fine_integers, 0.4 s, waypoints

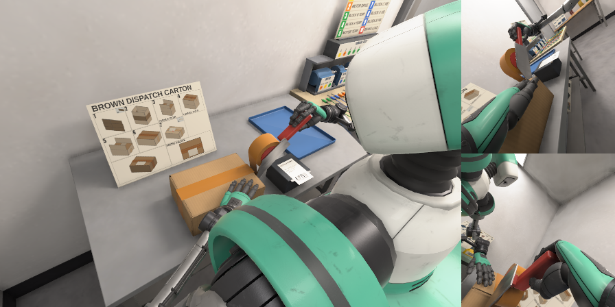R 412 -271 241, 9 89 -44, 9 43 90, 17, tips 14 26 124, 23 58 124, 6 59 125, -10 43 56, -22 42 51. L 312 6 58, 19 -27 -94, -49 81 -33, 30, tips 56 -104 74, 27 -143 97, 4 -154 102, -18 -145 97, -40 -123 85. Base. Camera 0 312 692, 59 -46 -66, -56 -83 7
41165,-27094,24113,1966,26340,16478,1746,1395,2625,12402,2267,5795,12434,616,5948,12481,-1030,4293,5614,-2203,4189,5058,31168,642,5814,-8076,28828,-4773,2976,5564,-10361,7438,2683,-14316,9715,448,-15359,10181,-1790,-14524,9702,-4017,-12258,8470,0,0,0

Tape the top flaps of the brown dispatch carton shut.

41514,-21995,27443,2395,28079,13492,248,2395,5725,11302,2093,4638,12007,516,5048,11981,-1058,4237,5589,-2165,4190,5048,31049,931,5049,-8124,29062,-4144,1460,5564,-10365,7429,2772,-13901,10195,538,-14174,11337,-1802,-14540,9628,-3989,-12278,8529,11,-3,1
